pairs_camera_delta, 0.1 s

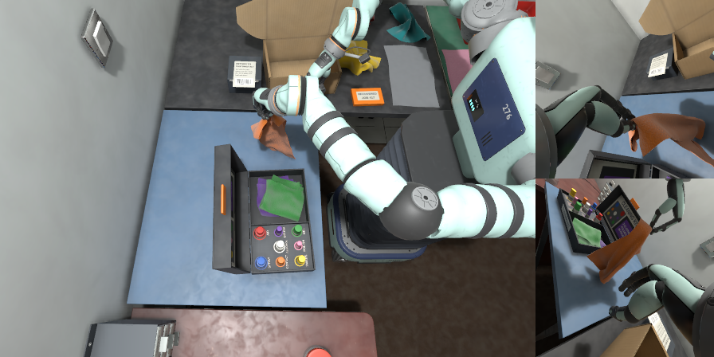R 138 -273 887, -9 43 90, -81 49 -32, 29, tips 13 19 104, 18 60 105, 3 60 105. L -7 -169 756, -6 36 93, 74 64 -20, 0, tips 11 -31 104, 18 -40 105, 4 -34 103. Base. Camera 870, 2 -39 -92

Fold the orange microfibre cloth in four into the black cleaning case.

R: grip=-1 thumb thumb_x=-1 thumb_y=-1 thumb_z=+0 middle middle_x=+0 middle_y=+0 middle_z=+0 | L: position x=+0 y=+0 z=+0 grip=+1 thumb thumb_x=+4 thumb_y=-24 thumb_z=-11 index index_x=-3 index_y=+16 index_z=-8 middle middle_x=+0 middle_y=+4 middle_z=-2 | base forward=+0 left=+0 turn_left=+0.0
